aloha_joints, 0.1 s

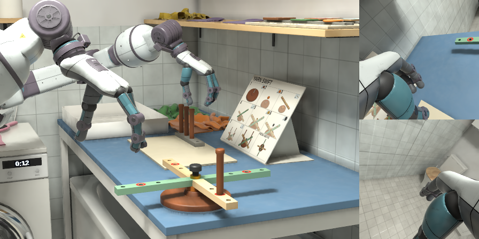R joints 133 84 -64 104 72 -96 43, 640 -609 290, 0 0 -100, 87 -49 0, 119, tips 21 -14 152, 30 130 154, 6 130 155. L joints 138 51 -81 96 81 -74 29, 836 226 232, 1 0 -100, -96 30 -1, 42, tips 21 -27 153, 34 -89 155, 9 -89 155. Torso joints 287. Camera 795 -1773 547, -1 98 -19, 100 1 -1
[2.405, 0.894, -1.417, 1.676, 1.418, -1.300, 0.511, 0.35, 0.021, -0.027, 0.153, 0.034, -0.089, 0.155, 0.009, -0.089, 0.155, 2.327, 1.472, -1.112, 1.820, 1.251, -1.684, 0.743, 1.00, 0.021, -0.014, 0.152, 0.030, 0.130, 0.154, 0.006, 0.130, 0.155, 0.287]

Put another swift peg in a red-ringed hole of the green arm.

[2.405, 0.971, -1.413, 1.672, 1.437, -1.298, 0.453, 0.35, 0.021, -0.027, 0.153, 0.034, -0.090, 0.155, 0.009, -0.090, 0.155, 2.329, 1.471, -1.111, 1.819, 1.251, -1.686, 0.742, 1.00, 0.021, -0.014, 0.152, 0.030, 0.130, 0.154, 0.006, 0.130, 0.155, 0.287]
